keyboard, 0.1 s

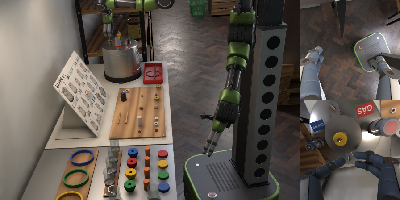R -267 615 1970, 1 100 5, -18 5 -98, 19, tips 0 -19 129, 12 18 131, -12 17 130. L 207 856 1219, -26 94 22, 36 -12 93, 126, tips 0 75 145, 12 -74 147, -12 -74 147. Base. Camera 868, -3 47 88, 100 6 0

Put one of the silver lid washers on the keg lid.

R> d2 f3 w1 e1
